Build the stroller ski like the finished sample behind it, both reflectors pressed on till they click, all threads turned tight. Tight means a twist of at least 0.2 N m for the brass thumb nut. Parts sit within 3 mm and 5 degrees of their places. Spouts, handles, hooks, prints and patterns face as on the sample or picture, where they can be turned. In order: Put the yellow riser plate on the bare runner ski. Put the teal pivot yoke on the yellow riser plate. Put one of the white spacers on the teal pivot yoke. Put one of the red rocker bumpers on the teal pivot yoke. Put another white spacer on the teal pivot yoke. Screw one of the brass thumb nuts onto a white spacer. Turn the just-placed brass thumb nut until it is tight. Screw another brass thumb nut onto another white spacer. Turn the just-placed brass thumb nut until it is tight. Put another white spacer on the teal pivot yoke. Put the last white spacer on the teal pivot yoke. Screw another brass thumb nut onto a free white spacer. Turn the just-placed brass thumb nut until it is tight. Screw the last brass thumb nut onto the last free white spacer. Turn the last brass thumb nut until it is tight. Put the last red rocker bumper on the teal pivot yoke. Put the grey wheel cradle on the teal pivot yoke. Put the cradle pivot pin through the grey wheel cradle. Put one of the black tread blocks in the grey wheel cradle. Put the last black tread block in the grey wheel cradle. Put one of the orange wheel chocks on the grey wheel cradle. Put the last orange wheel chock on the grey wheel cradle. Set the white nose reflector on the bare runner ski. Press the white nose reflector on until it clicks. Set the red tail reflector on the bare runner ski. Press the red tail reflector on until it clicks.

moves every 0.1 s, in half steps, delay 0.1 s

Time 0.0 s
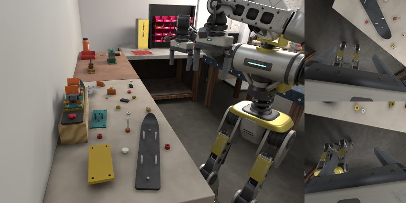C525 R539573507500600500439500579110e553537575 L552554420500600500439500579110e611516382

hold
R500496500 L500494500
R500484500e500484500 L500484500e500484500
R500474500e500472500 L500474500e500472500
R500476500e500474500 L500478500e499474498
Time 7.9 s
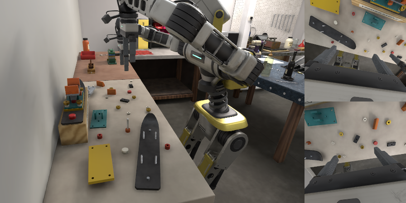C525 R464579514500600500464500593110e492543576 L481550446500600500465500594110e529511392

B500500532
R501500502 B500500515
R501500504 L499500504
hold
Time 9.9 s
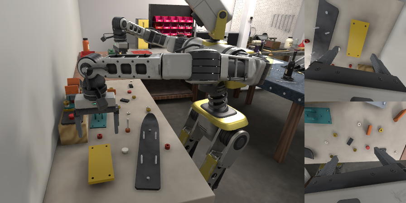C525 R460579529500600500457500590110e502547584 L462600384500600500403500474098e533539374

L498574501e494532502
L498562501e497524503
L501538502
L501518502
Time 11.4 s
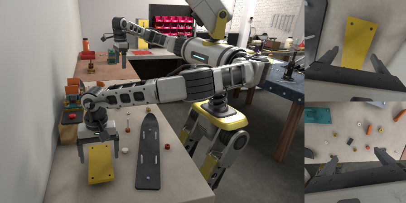C525 R460579529500600500457500590110e502546584 L462621384500600501403500474098e531549375

L501510502
hold
L500500500
hold
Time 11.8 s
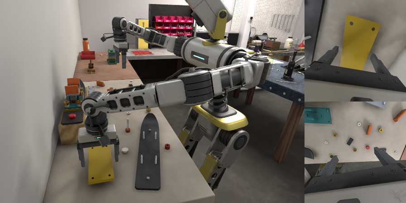C525 R460579529500600500457500590110e502546584 L462623384500600500403500474098e531549375

hold
L500500500500500500460
L500500500500500500460
L500500500500500500460
L500500500500500500490
L507490508500502500490
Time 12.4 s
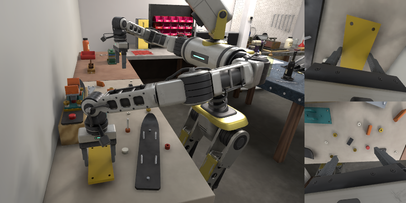C525 R460579529500600500457500590110e502546584 L462623384500600500403500474075e531549375

L517474520500506500490
L533460542498514501500
L551456567500520500500e526456475
L563466583500524500500e523458480
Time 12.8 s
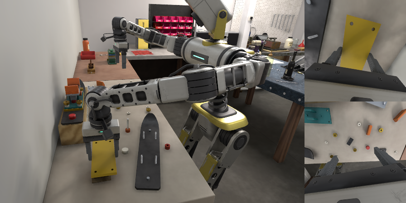C525 R460579529500600500457500590110e502547584 L467617391500600500402500481075e535543371

L565484584500526500500e515468489
L555496573499524498500
L539500548501516497500
L519500527502508499500
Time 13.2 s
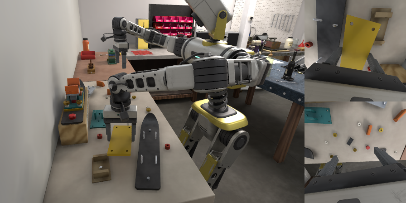C525 R460579529500600500457500590110e502547584 L479614407500600499400500499075e537538369

L508500510
hold
hold
L516500499
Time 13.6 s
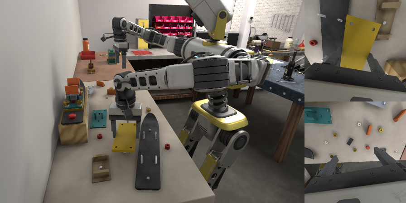C525 R460579529500600500457500590110e502547584 L481614409500600500400500501075e537538369

L539500498
L565500498
L581500497
L579504497e543488469
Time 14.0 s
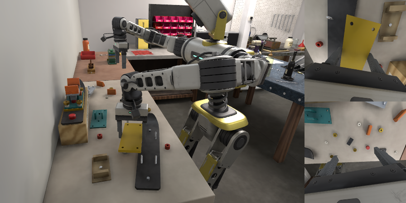C525 R460579529500600500457500590110e502547584 L491614409499600500400499501075e545537363

L567510499501500497500
L540518500
L515524499
L502528499
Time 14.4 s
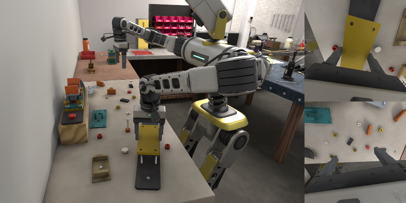C525 R460579529500600500457500590110e502546584 L503617409500600501400500501075e549537360

L500528500
L500526500
L500526500
L500528500
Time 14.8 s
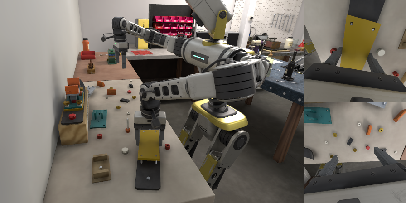C525 R460579529500600500457500590110e502546584 L503623409500600501400500501075e548540360

L500526500
L500518500
hold
L500502500
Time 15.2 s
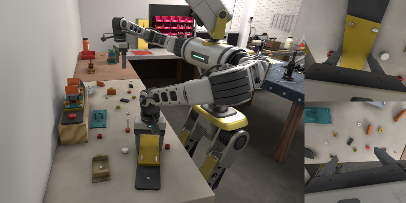C525 R460579529500600500457500590110e502546584 L503628409500600501400500501075e547543360

hold
hold
R494500483500490500500 L500500500500500500513
R488504462500476500500 L500498500
R479518429500456500500 L500484500
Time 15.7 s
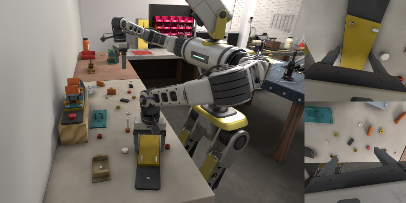C525 R459579525500600500450500586110e499546582 L503628409500600501400500501088e547543360

R473536404500440500500 L500464500
R467558387500430500500 L499438498e512462498
R466576381500426500461e427506417 L503418495e522452495
R465584379500424500500 L515408481e541454485
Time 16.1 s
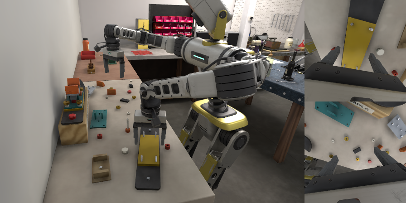C525 R453591503501600500415500552105e483547567 L503615408500600501400500501088e550536359

R465582379499426503500 L531406459e565460475
R467582380499426503500 L549408431e597470462
R468582388498430501500 L564408412e620480461
R475570411498444501500 L574408403
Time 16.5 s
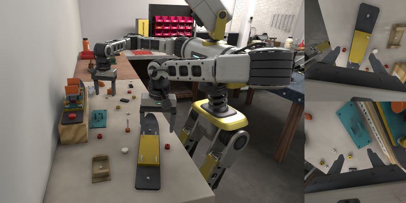C525 R446609477501600500400501500071e472552544 L512595395500600501400500501088e570529352

R482556439499462503500 L575412400497500499500
R488530470499480503500 L574430398
R495510491 L574452398
L576474398
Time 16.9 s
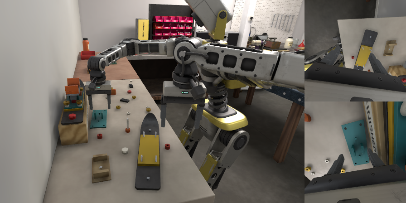C525 R443616469500600500402500482071e470555536 L528580373499600500400499501088e596534349

R500500500 L574492398
L562500413
L549502431
L528502457
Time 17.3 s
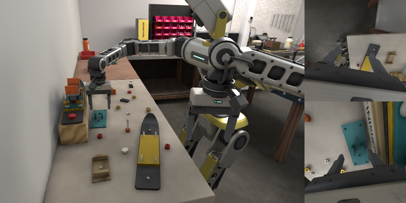C525 R443616469500600500402500482071e470556536 L542578355500600500400500501088e611543350

L512502479
hold
hold
hold
R503512501
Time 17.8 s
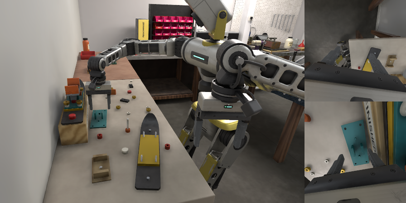C525 R443616469500600500402500482071e470556536 L544579353500600500400500501088e613544350

R503524501
R503534501
R502538499
R500534500
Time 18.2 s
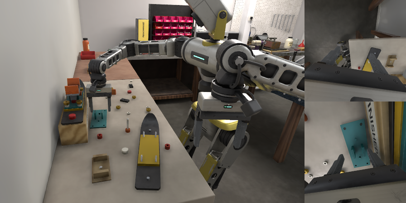C525 R444622469500600500402500483071e470559536 L544579353500600500400500501088e612544350

R499526498
R500514500
hold
hold
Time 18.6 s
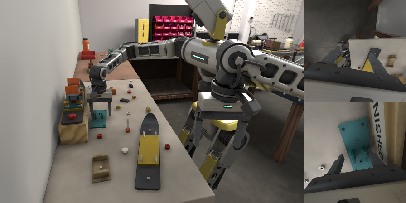C525 R444626469500600500402500482071e470560535 L544579353500600500400500501088e612544350

R500500500
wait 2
R500500500500500500460
R500500500500500500460
R500500500500500500460
R500500500500500500461
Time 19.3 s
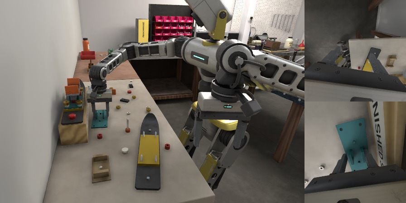C525 R444626469500600500402500482039e470560536 L544579353500600500400500501088e612544350

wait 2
R506492492
R513474477500502500500
R527448453500504500500
R544424427500506500500e490466449
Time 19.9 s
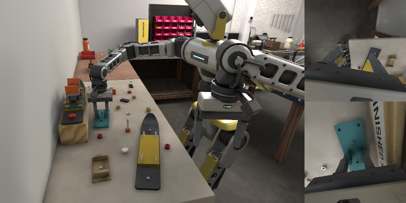C525 R446623466500600500401500484039e470558532 L543579353500600500400500501088e612544350

R557416410502508499500e491462425
R561422402502508499500e496466415
R560446401500508500500e501472413
R560474401500510500500
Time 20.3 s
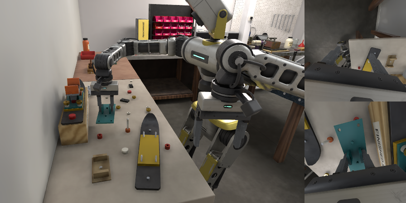C525 R458606446500600500401500489039e469551515 L543579353500600500400500501088e613544350

R559492403500510500500
R558496401498508501500
R561504402498508501500
R559510403500508500500
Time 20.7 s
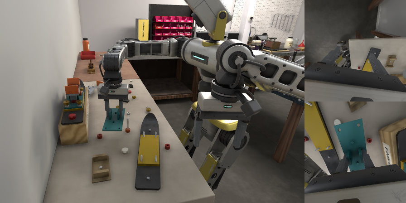C525 R470604425500600501400500496039e473551495 L543579353500600500400500501088e612544350

R551520416500508500500
R537532440
R521530466498502501500e520512470
R506516487e507502489
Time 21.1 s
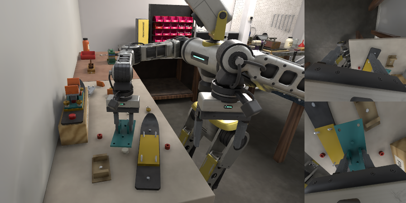C525 R480609410500600501400500500039e481554481 L544579353500600500400500501088e612544350

R501504497
hold
hold
hold
R517498501
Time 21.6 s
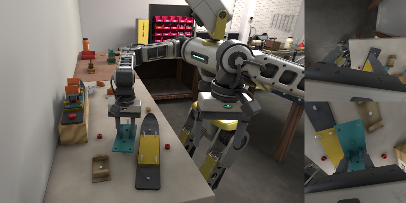C525 R481611409500600500400500501039e481554481 L544579353500600500400500501088e612544350

R539498502
R564500502
R580502501
R582506501
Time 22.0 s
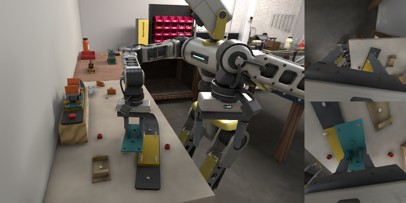C525 R493611409500600500400500501039e481555480 L543579353500600500400500501088e612544350

R570510501e508502491
R540518502499498498500
R515524501
R504528499
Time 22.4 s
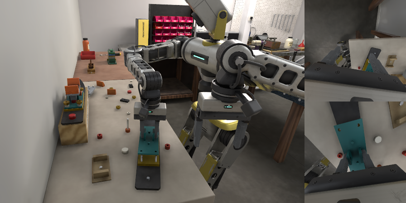C525 R503614409500600500400500500039e482556479 L544579353500600500400500501088e612544350

R500528500
R500526500
R500526500
R500520500
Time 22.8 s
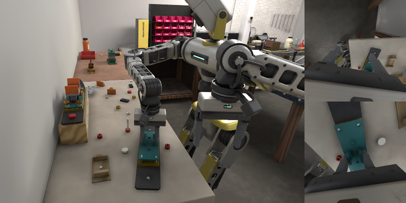C525 R503620409500600500400500500039e483560478 L543579353500600500400500501088e612544350

R500512500
hold
hold
hold
R500502500500500500513
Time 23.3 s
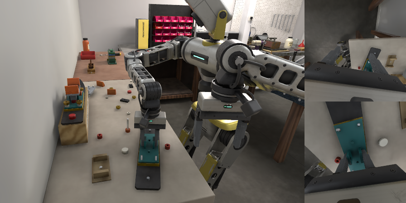C525 R503622409500600500400500500039e483560478 L543579353500600500400500501088e612544350

hold
hold
hold
R500490500
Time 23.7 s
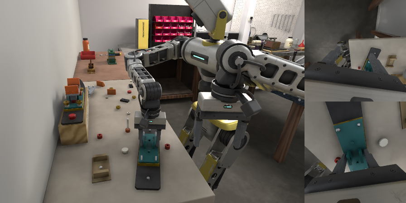C525 R503622409500600500400500500052e483561478 L544579353500600500400500501088e612544350

R500474500
R494450508
R487426523500502500500
R472418551e464454552
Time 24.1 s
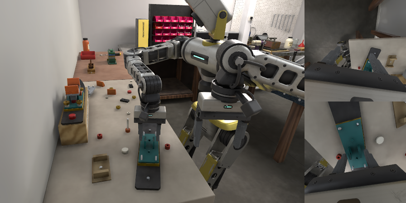C525 R502612411500600500400500500052e481556481 L544579353500600500400500501088e612544350

R458426579500502500500e454456578
R446450599500504500500
R443478609
R439494610502502499484
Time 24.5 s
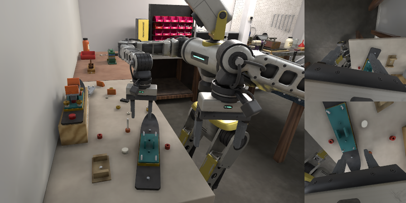C525 R491601431500600499400500503052e471550501 L543579353500600500400500501088e612544350

R440500612502504499500
R440502612e488496618
R442502611502504499500
R442500611
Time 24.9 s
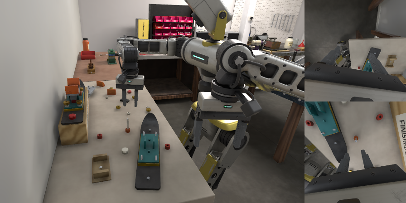C525 R478601455500600499400500505036e468550526 L543579353500600500400500501088e612544350

R442500611502504499500
R439500610
R441500610500502500500
R441502610500504500500
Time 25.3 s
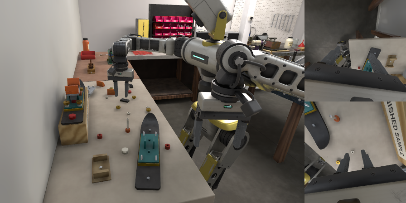C525 R465601479500600499400500507036e474551550 L544579353500600500400500501088e612544350

R441502610e543492587
R439508610503504501500
R439522610
R441544610500504500500
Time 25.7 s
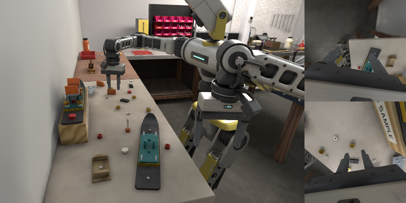C525 R452603502500600500400500510036e484551567 L544579353500600500400500501088e612544350

R441566610500504500500
R443578605
R451580594501502502500
R462566571
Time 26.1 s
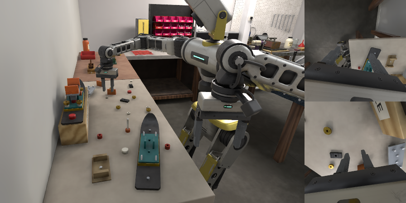C525 R441618525500600500401500512036e491554575 L543579353500600500400500501088e612544350

R478542541500502500500
R490518516
R497506503
hold
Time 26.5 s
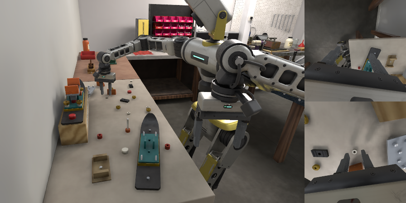C525 R437624530500600500401500513036e492555576 L544579353500600500400500501088e612544350

hold
hold
R503512497501500502500
R505524496
R504526499
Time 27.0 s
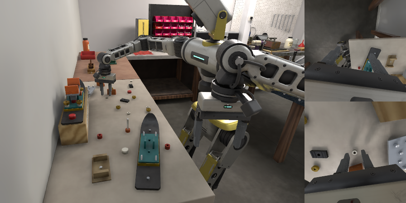C525 R438627530499600500401499513036e492556576 L544579353500600500400500501088e612544350

R502520499
R500512500
hold
hold
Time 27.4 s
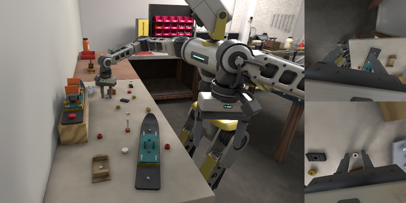C525 R438630530499600500401499513036e491556575 L543579353500600500400500501088e612544350

hold
R500500500502500499464
hold
hold
hold
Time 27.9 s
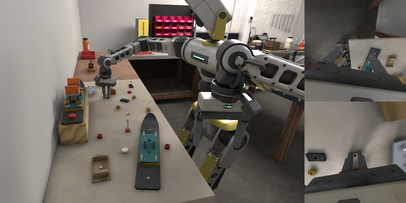C525 R438630530500600501401500513016e491556575 L543579353500600500400500501088e612544350

R506490492
R513474477e497490499
R527450453e494486496
R541426426e489482491
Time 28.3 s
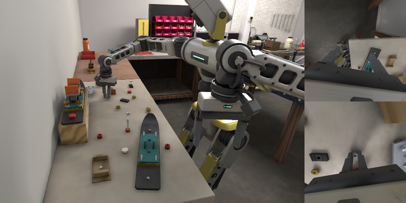C525 R440626527500600501401499513016e491555575 L543579353500600500400500501088e612544350

R552418407499500498500
R556424400
R558446399
R558472399
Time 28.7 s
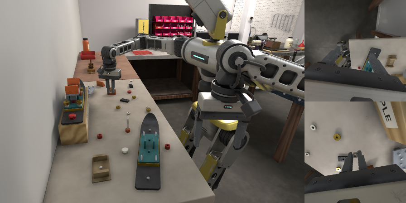C525 R451610507500600501401500513016e485552569 L544579353500600500400500501088e612544350

R556492400
R555500398e456502428
R558502399e458498421
R558500399
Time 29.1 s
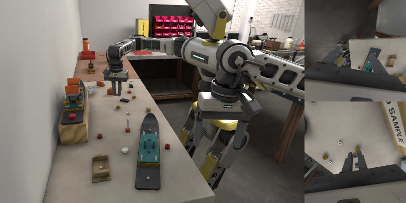C525 R463608485500600501401500513016e475553553 L543579353500600500400500501088e612544350

R556500400
R555500398
R558500399
R558500399
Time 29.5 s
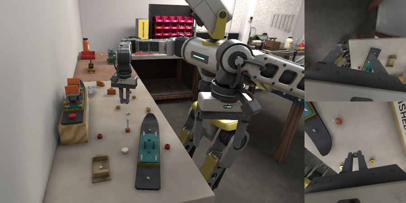C525 R476608463500600501401500513016e469554532 L543579353500600500400500501088e612544350

R556500400e495496392
R556500400
R556506400
R555516404
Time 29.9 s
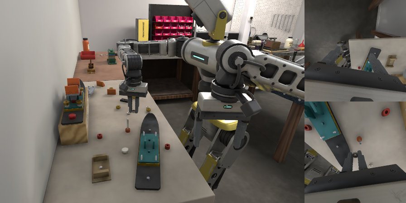C525 R488608442500600501401500513016e470554508 L544579353500600500400500501088e612544350

R544526423
R528530449
R513524475
R506512492
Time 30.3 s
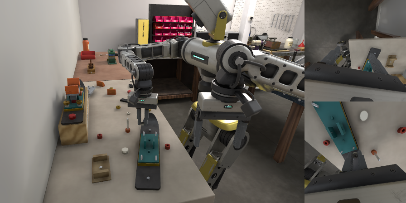C525 R496613427500600501401500513016e474558495 L544579353500600500400500501088e612544350

hold
R500500500
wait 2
R499506503
R499514504499500503500
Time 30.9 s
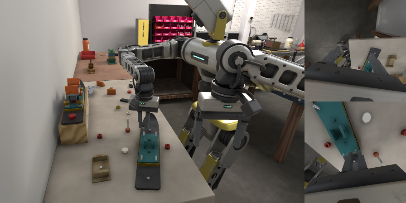C525 R497614427500600500401500513016e474558495 L544579353500600500400500501088e612544350

R501520504
R501522504
R501524502
R500524500
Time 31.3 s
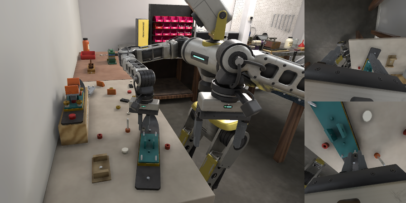C525 R497618428499600500401499513016e474561496 L544579353500600500400500501088e612544350

R500524500
R500522500
R500516500
R499508498
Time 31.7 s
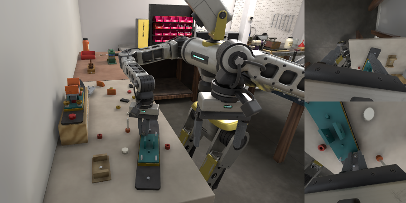C525 R497623428499600500401499513016e474563496 L544579353500600500400500501088e612544350

hold
R500502500
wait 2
R500502500500500500512
hold
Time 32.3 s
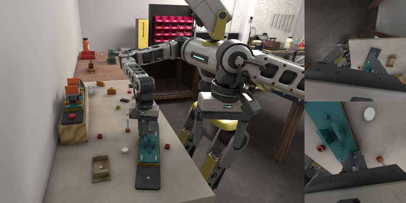C525 R497624427499600500401499513024e474563496 L544579353500600500400500501088e612544350

hold
hold
R498490501500492500500
R493474504500478500500
